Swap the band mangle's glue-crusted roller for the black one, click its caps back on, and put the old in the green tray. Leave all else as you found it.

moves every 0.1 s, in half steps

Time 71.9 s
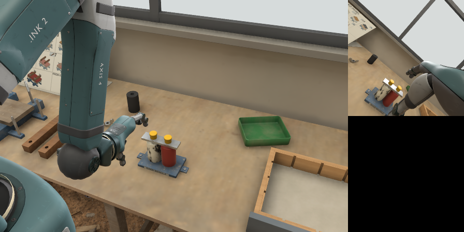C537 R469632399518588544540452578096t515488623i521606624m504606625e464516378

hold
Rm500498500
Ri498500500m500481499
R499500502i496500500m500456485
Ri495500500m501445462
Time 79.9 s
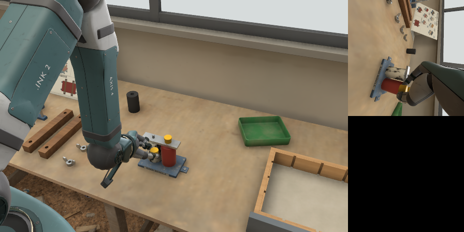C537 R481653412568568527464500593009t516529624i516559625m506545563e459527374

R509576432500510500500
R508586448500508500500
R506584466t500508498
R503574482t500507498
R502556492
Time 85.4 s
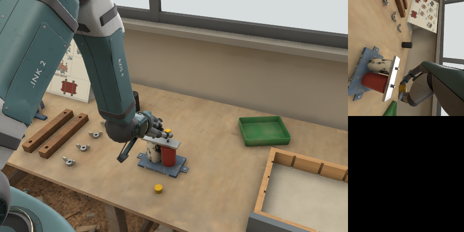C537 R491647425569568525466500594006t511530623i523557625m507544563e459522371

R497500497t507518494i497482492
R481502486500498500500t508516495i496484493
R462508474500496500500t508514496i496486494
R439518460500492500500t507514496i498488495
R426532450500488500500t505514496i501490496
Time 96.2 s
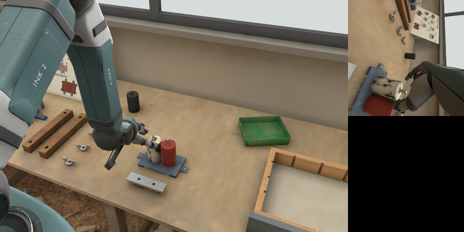C537 R477657430565569531457500590040t515510624i515585626m506544574e454529378

R513532506
R511524504t500504500i500497500
R506514502i500497500
Rt500503500i500496500
R500500500500500500500t500503500i500496500
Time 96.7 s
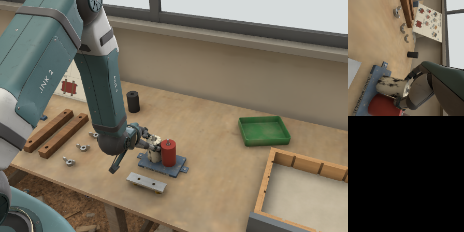C537 R479661431566569530458500591032t515515624i515580626m506544574e456534380

Rt500504500i500495500
Ri500495500
Rt500504500i500494500
Rt500499500i500498500
Rt500506499i500493498m500500499
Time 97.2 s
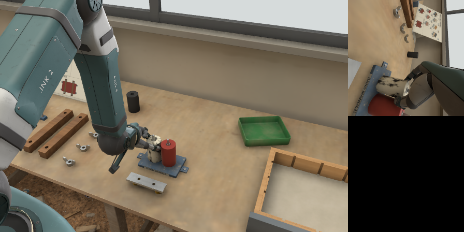C537 R479661431566569530458500591029t515516625i515575626m506544574e456534380

R500496500t501513498i501487497m500500497
R500478500t502519496i502483496
R500454500t501518497m500500497
R500426500t501518497i502483497m500500497
R501408498m500500497
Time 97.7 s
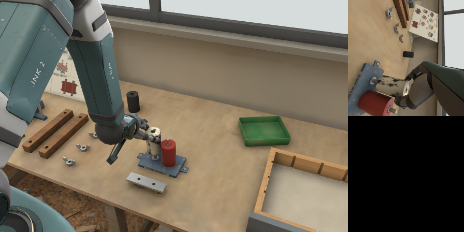C537 R479650431566569530458500591026t516518624i516573625m506544570e454526376

R501400498m500500497
R506404502
R527426508500506500500i501483496m500500497
R554452515500510500500
R581474523500514500500m500500497
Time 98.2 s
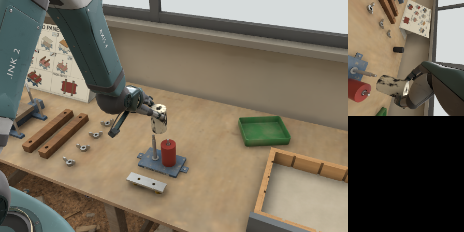C537 R487630433567569527463500593026t516518624i515574625m506544565e452510362

R600484529500516500500
R608494529500518500500
R608500529500516500500m500501498
R608506529501516498500
R608510529501514498500
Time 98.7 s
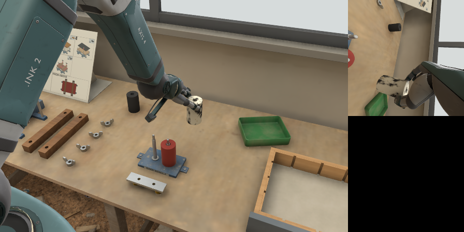C537 R515630441570569516477500597027t516518624i515574625m506545562e462516363

R608512529501514498500
R606516529500514500500
R604520528500512500500
R604524528501512498500
R602528530503510499500t499518496
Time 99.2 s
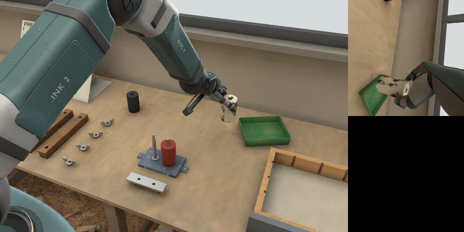C537 R543635449572569508488500599027t516518624i515574625m506545562e475530368

R600534529503510499500
R599544527501510498500
R592554527500508500500
R573566523500506500500
R552576516501504498500
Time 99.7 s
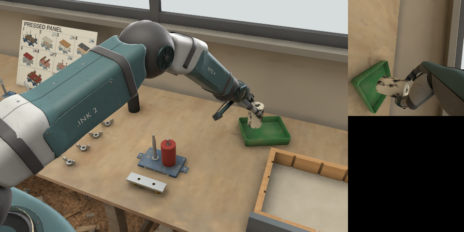C537 R567649455572570503496500600026t514518624i515574625m506545562e486554372

R527576508
R507568504
R497552501
R496534501
R497516501
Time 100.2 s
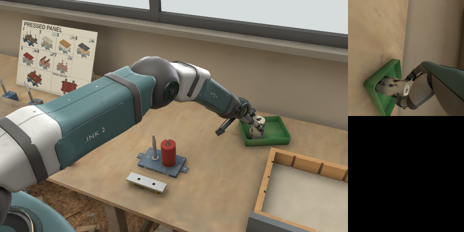C537 R569663456572569503496500600026t514518624i515574625m506545562e488572373

hold
hold
R498500499
hold
hold
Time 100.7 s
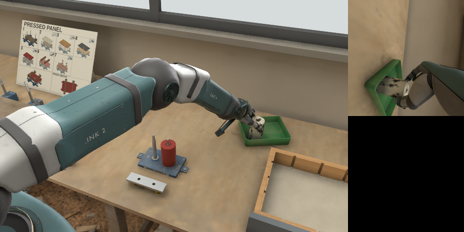C537 R569664456572569503496500600026t514518624i515574625m506545562e488572373

R500500500t501509499i501491499
R500502500t499500500i500499500
Rt500498500i500502500
Rt500496500i500504500
Rt500492500i500509500m500499503
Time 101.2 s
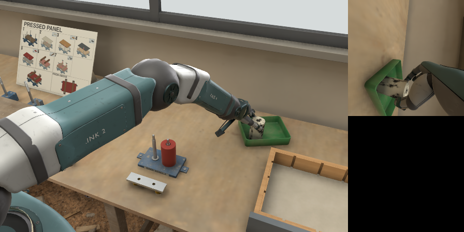C537 R569664456572569503496500600032t514514624i515577626m506545562e488573373

Rt501492500m500499507
Rt501496500m500498507
R500494500t501498500i500504500m500499507
R496472501m500500505
R481452507500498500500m500501504
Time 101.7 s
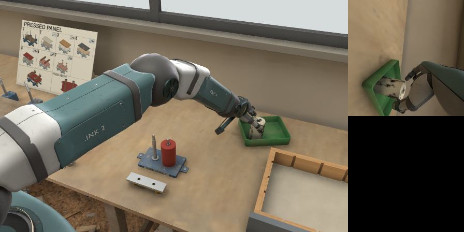C537 R568660456572569503496500600042t515508624i515586626m506543573e488570373

R450446520500492500500
R419454531500488500500
R405468537500486500500
R400480538500486500500
R398488539499484502500
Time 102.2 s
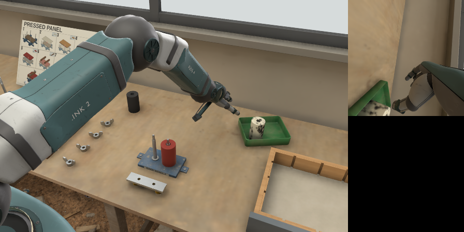C537 R545651465572569512484500599042t515508624i515586626m506544574e479554376

R395490541499484502500
R395494543500484500500
R393498542500482500500
R393502540500482500500
R395500543500482500500
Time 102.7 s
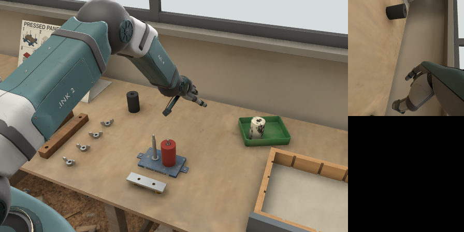C537 R517650476569569523469500595042t515508624i515586626m506544574e467548382

R395502543499484502500
R395504543499484502500
R395506543500482500500
R393508542500482500500
R393510542500482500500
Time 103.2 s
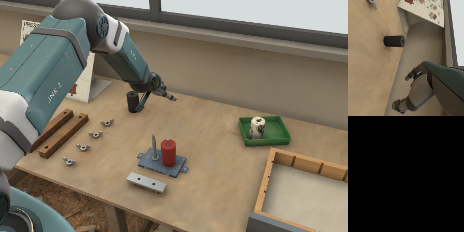C537 R489651487564569533454500589042t515508624i515586626m506544574e455548387

R395510543500482500500
R395512543500484500500
R395514543500484500500
R396514543502484501500
R403518541500486500500
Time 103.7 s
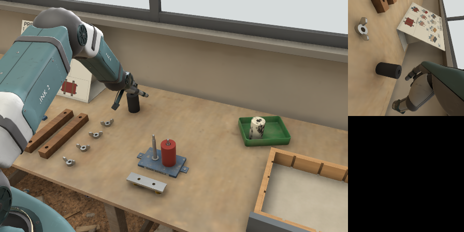C537 R462655499558569543441500581042t515508624i515586626m506544574e443554391

R422522534500488500500
R446520525500492500500
R473512513
hold
R498498499502500501500
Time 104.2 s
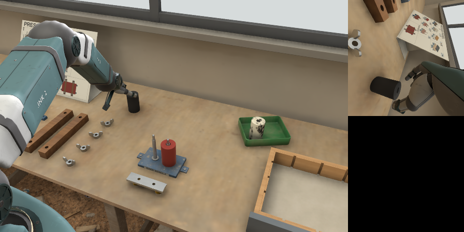C537 R452658503556569545437500578042t515508624i515586626m506544574e438561393

hold
hold
R505516504t500505500i500497500
R511532505500502500500
R513534506i500497500
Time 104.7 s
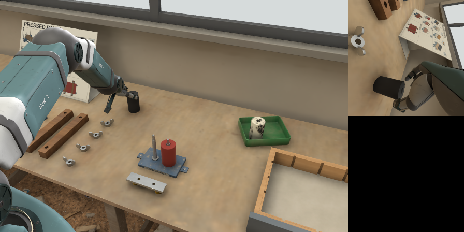C537 R454663504556569545437500578037t515512624i515584626m506544574e438564393

R508524507t500504500i500496500
R503512503
Rt500503500i500496500
Rt500503500i500495500
Rt500503500i500495500
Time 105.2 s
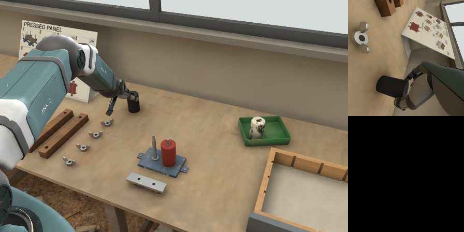C537 R454665505556569545438500578031t515515624i515577626m506544574e439568394

R500500500t500499500i500494500
Ri500493500
Rt500504499i500495499
Rt501513499i501491498m500500498
R501496498t502520497i502485496m500500497
R500480500i502484496m500500497
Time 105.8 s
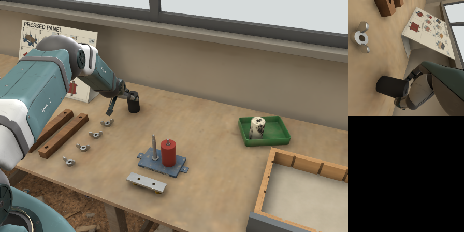C537 R454665505556569545438500578028t515516624i515574625m506544572e439568394

R501460498t501519497i502482496m500500497
R507434485500502500500m500500497
R513418466m500500497
R520418441500504500500m500500497
R526432422500506500500
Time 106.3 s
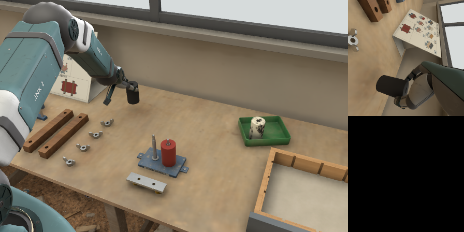C537 R456650500557569545438500579027t516517624i515574625m506544568e440549390

R530446409500506500500m500500497
R535456402498508499500
R538464399497508501500m500500497
R538470399497510501500
R538476397500510500500
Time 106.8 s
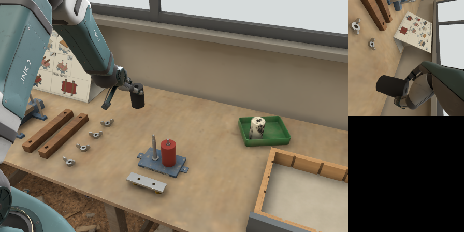C537 R465637472560569541444499583027t516517625i515574625m506544564e443526379

R539480395500510500500t500519496m500501499
R540484393498510499500
R540486393498512499500
R539492395500512500500
R538496399500514500500
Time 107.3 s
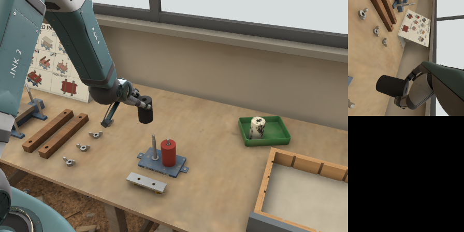C537 R474633445564569535453499588028t516517624i515574625m506545563e447514368

R533502416498512499500t499518497
R525508439498508499500
R515508465
R508504488500502500500
hold
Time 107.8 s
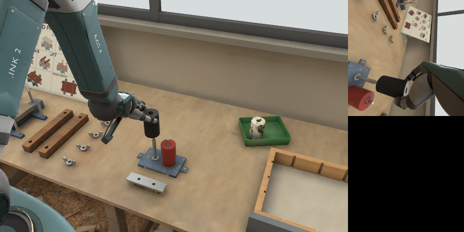C537 R479634431566569531458500591028t514517624i515574625m506545563e450511364

hold
hold
hold
R500504500
R503510499
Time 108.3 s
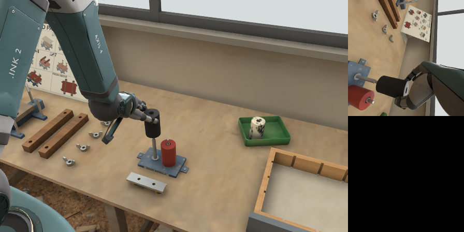C537 R479635431566569530458500591028t514517624i515574625m506545563e450511364

R503518499
R500526500
R500536500t502518496
R500544500500500500500
R501554498
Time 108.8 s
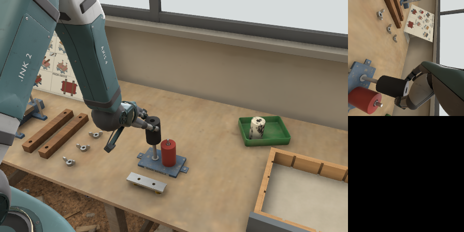C537 R479641431566569530458500591028t515517624i515574625m506545563e453518370

R500562500
R498566499
R498560499
R499546497
R501532498
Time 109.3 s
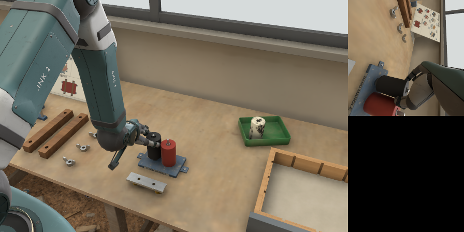C537 R479659431566569530458500591028t515517624i515574625m506545563e456532379

R500516500
hold
hold
hold
R500500500t500509499i501491499
R500502500t500501500i500499500
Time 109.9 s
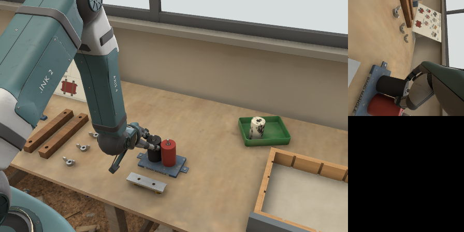C537 R479661431566569530458500591028t515517624i515574626m506545563e456534380

Rt500498500i500502500
Rt500496500i500504500
Rt500493500i500508500m500499503
Ri500508500m500499506
Rt500497500i500504500
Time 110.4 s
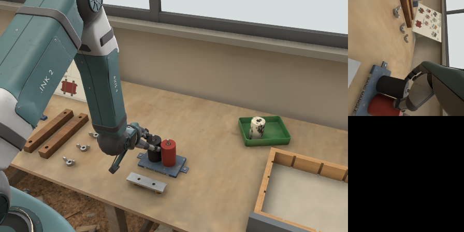C537 R479661431566569530458500591038t515510624i515582626m506544566e456534380

R500496500t500502500i500500499m500500509
R501478498499504504500t500508500i500494500m500500506
R500458494499508510500t501513499i501489499m500500501
R498450485500514519500t500503500i500497500m500500501
R496456472499520525500t500505500i500494500
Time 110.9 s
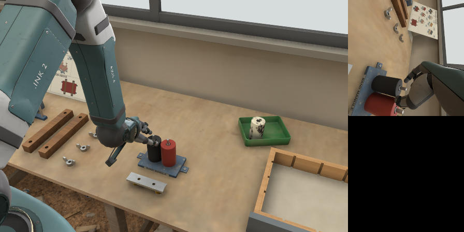C537 R479655430563573528462498592026t516519624i516576625m506543572e455526376

R495470463497522529500t499496501i499503501m500500502
R494484458498524527500
R497496457498524527500
R496504459498526527500
R496510459498526527500
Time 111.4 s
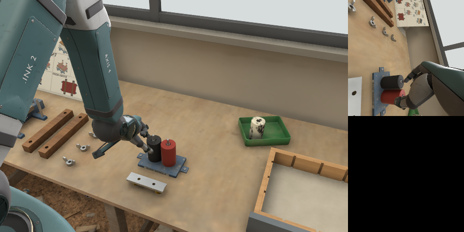C537 R477651418545588513486492599030t515516625i515578626m506543574e455518369

R497514463499526525500
R498520466499526525500
R498524466499526525500
R497530468499528525500
R498534472499528523500
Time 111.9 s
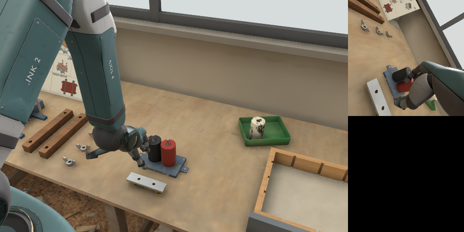C537 R475657408525597503513493599031t515515625i515578626m506543574e458519369

R501540477499528523500
R502544482499528523500
R502546488498524520500
R502542494499520516500
R501528496499512510500
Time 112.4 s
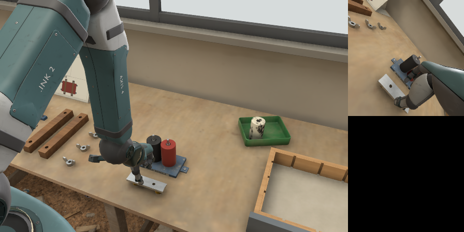C537 R474669404506600498536499593031t515515625i515578626m506543574e463528374

R503510499
hold
R501498498500500500500
R500502500t500506500i500493500
R500514500
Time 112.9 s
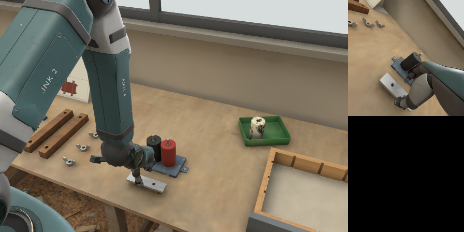C537 R474670403505600498538500592029t515516625i515577626m506543574e463529374

R501526498t500506500i500492500
R501528498t500505499i500492499
R502522501t500505500i500492500
Rt500505500i500493500
R501504498t501502500i501496499
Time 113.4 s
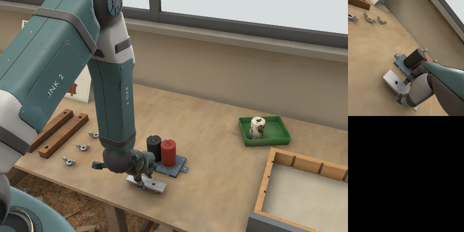C537 R475675403505600498538500592017t515523625i515567626m506543574e465534377

Rt501508498i502492497m500500498
Rt501513496i502487495m500500497
Rt501515496i502486496m500500497
Rt501515496i502486496m500500497
Rt501515497m500500497
Rm500500497
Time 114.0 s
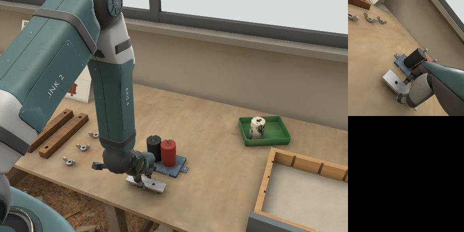C537 R475676403505600498538500592016t515524624i516566625m507544570e465535377

R500498500m500500497
R500488500
R501472503m500500497
R505442512
R511418524m500500497
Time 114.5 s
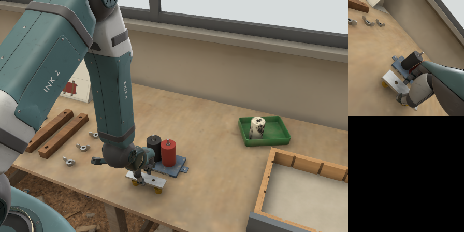C537 R475669404505600498538500592016t515524624i516566625m507544565e463528374

R520412544
R529420561
R538434579m500501499
R541448584
R534474571
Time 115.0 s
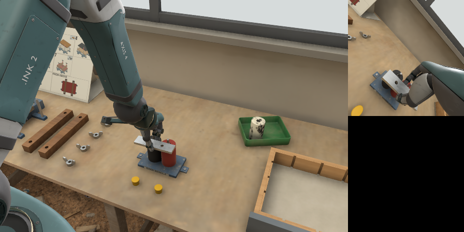C537 R483650421504600498538500592016t515524624i516566625m507544563e459515365

R524496551
R513504527
hold
hold
hold
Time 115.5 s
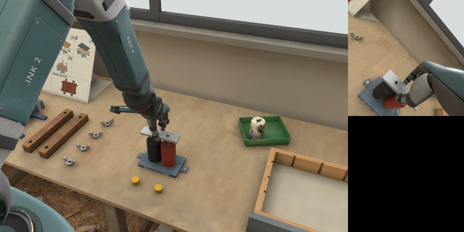C537 R486650428504600498538500592016t515524624i516566625m507545563e459518367

R502502501502502501500
R501504503503506503500
R502508501
R500512500
R500516500
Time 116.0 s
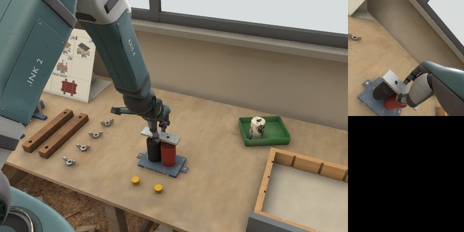C537 R486651428503600499541499591016t515524624i516566625m507545563e460519368

R500518500
R500516500
R500514500
R500510500
hold
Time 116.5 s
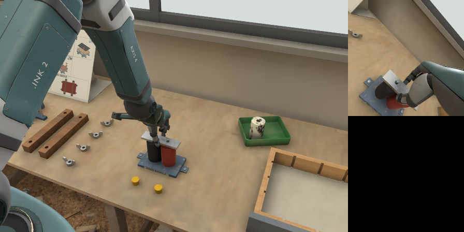C537 R486655428503600499541500591016t515524624i516566625m507545563e461522370

hold
hold
R500500500t501507498i501493498
Rt500501500i500499500
Rt500498500i500502500
R500500500t500496500i500504500
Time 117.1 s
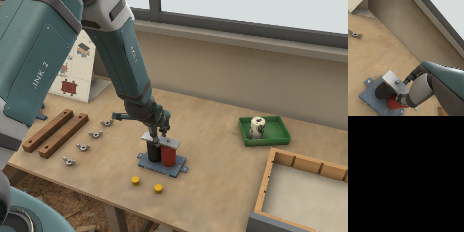C537 R486656429503600499541500591019t515523624i515567625m507545563e461522370

Rt500493500i500509500m500499503
Rm500500506
Rt500498500i500505500m500500506
R501496498t500502500i499500500m500500506
R499478497499496497500i500499500m500499505
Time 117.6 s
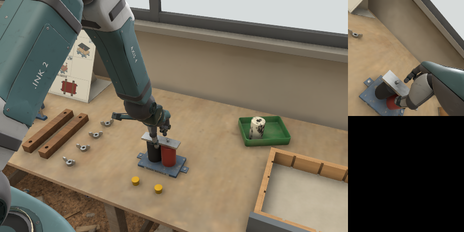C537 R486656429503600499541500591028t515517624i515576625m507544570e461522370

R495460496500492494500m500499504
R485456487500482487500
R474464477502476482500
R465482472502472480500
R461502469500470479500
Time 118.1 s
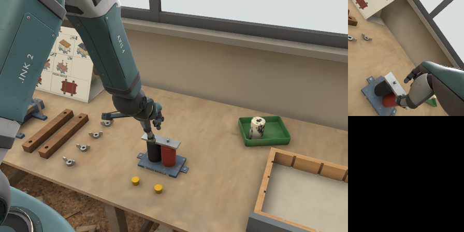C537 R482647424516599502524495597025t515519624i515575625m507543574e456514365

R463516470501472477500m500500501
R465522472501472477500
R465526472501472477500
R467528473501474477500
R468530473501474477500
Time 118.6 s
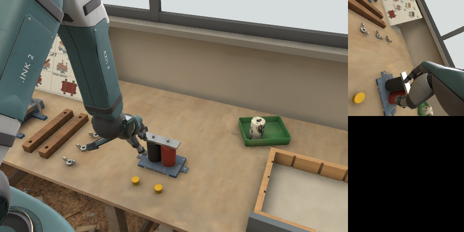C537 R473652417535593510496491600025t515519624i515575625m507543574e454517369

R470532474501474477500
R472534477503474476500
R472536477503474476500
R474538477501476475500
R474540475501476475500
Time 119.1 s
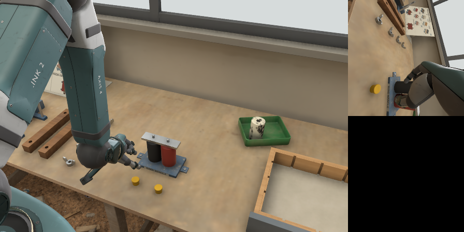C537 R467661411552583522471493595025t515519624i515575625m507543574e453529378

R476544476504476474500
R477548478504476474500
R484550485503480476500
R493546489502484480500
R497528495502492488500
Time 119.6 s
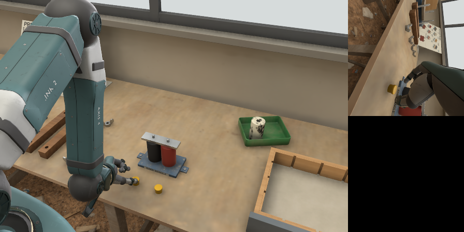C537 R462673406563569535452499588025t515519624i515575625m507543574e452549388

R499510497
hold
hold
hold
hold
R505514504t500505500i500495500
